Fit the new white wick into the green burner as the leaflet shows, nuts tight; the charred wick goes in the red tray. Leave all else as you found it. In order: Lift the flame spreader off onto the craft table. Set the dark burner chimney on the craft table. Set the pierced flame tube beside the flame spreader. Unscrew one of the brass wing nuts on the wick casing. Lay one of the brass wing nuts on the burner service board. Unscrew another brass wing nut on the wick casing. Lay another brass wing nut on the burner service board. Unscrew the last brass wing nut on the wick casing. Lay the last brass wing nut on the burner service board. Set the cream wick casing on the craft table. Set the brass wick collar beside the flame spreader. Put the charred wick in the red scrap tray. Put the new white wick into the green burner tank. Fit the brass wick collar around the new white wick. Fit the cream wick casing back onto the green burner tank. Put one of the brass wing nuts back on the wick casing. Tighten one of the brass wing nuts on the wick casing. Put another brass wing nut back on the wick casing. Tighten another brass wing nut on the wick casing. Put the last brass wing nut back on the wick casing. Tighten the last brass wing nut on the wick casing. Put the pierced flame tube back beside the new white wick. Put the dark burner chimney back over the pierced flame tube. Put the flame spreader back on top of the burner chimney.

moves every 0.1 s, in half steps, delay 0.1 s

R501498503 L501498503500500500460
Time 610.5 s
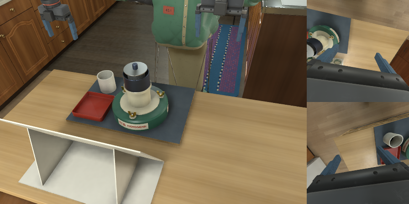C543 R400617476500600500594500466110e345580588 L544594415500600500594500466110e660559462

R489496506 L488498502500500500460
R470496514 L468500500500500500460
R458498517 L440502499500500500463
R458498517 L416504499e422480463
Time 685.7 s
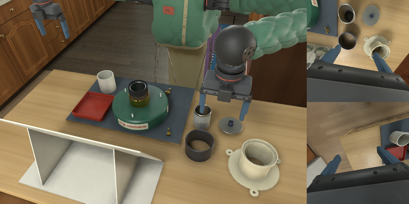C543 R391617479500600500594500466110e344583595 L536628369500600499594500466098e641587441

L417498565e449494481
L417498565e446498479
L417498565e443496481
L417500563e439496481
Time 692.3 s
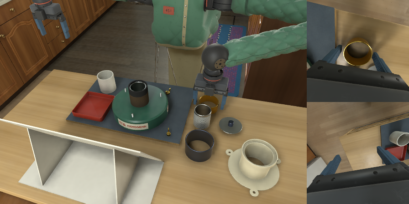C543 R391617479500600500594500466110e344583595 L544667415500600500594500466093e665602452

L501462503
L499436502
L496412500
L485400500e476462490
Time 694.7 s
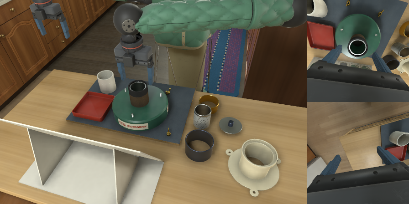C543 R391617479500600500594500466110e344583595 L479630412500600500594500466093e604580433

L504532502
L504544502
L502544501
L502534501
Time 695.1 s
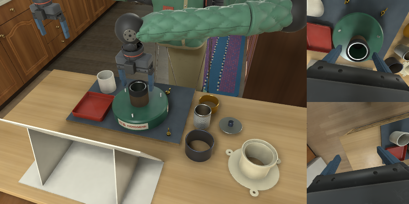C543 R391617479500600500594500466110e344583595 L479639411500600500594500466093e604585432

L504518502
hold
hold
hold
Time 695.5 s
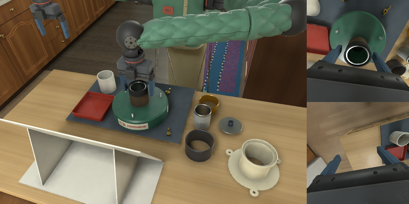C543 R391617479500600500594500466110e344583595 L479642411500600500594500466093e604586431

L502498501500500500460
L502498501500500500460
L501498503500500500460
L503496503500500500460
L504496502500500500490
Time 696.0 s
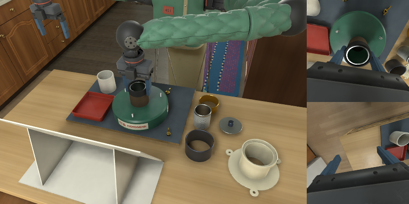C543 R391617479500600500594500466110e344583595 L479642412500600500594500466068e604586431

L502496501499500502490
L502484501499500502490
L504464502e488486502
L504438502e485474505
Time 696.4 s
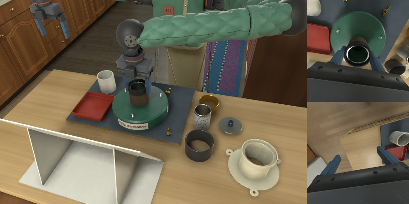C543 R391617479500600500594500466110e344583595 L479639411500600500594500466068e605584432

L504412502e484468506
L497410503e478470506
L489430506e468476504
L465458507e448486500
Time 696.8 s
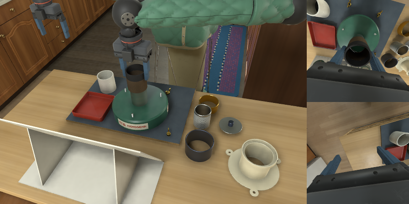C543 R391617479500600500594500466110e344583595 L478623412500600499594500466068e604578433

L436482512e422496495
L413498516e403504494
L404506518500500500500e395506497
L405512519e393510501
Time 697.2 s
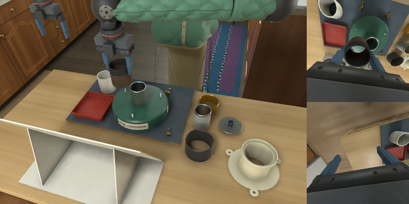C543 R391617479500600500594500466110e344583595 L460621415500600500594500466068e585575433

L407524520e397518502
L412540518e402528502
L427556515
L440574514
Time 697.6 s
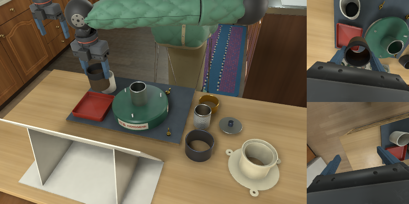C543 R391617479500600500594500466110e344582594 L442628418500600500594500466068e570576434

L457586510
L474586506
L488578504
L497558503
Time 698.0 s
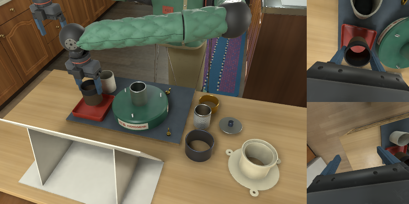C543 R391617479500600500594500466110e344582594 L433647419500600500594500466068e560586433

L501538503e483526499
L501520503
hold
hold
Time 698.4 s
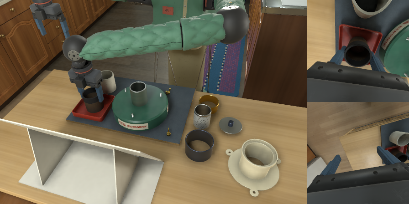C543 R391617479500600500594500466110e344583594 L432655420500600500594500466068e559591433

hold
hold
L504498502500500500518
hold
hold
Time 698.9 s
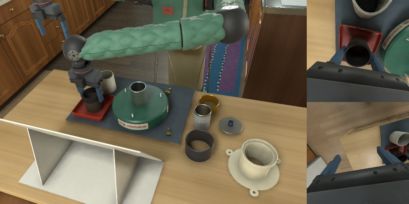C543 R391617479500600500594500466110e344583594 L432655420500600500594500466081e559591433

hold
L502482501
L502458501
L504444506499500502506
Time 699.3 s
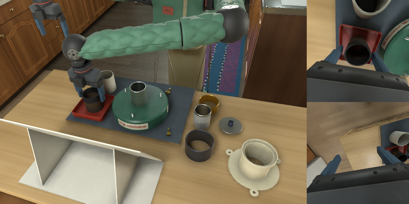C543 R391617479500600500594500466110e344583594 L432651420500600500594500466086e559589433

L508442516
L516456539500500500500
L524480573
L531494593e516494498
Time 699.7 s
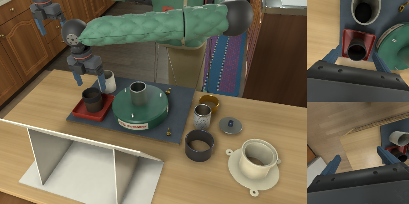C543 R391617479500600500594500466110e344583594 L435643429500600500594500466092e562584433

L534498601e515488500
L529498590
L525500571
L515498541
